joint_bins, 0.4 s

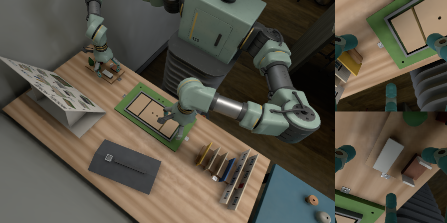R joints 67 80 -84 123 -131 94 17, 345 -404 77, 0 0 -100, -100 1 0, 95, tips 0 -60 147, 46 27 147, -46 27 147. L joints 101 30 -99 112 -113 99 -39, 443 101 203, 0 0 -100, 0 -100 0, 100, tips 0 60 147, 50 -29 147, -50 -29 147. Torso joints 388. Base. Camera 732 151 859, -42 -16 -89, -55 82 11

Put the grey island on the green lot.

128 128 128 128 128 128 128 126 128 136 128 124 125 128 132 125 128 117 172 110 139 113 111 102 138 128 126 128 127 128 128 129 128 128 128 128 128 128
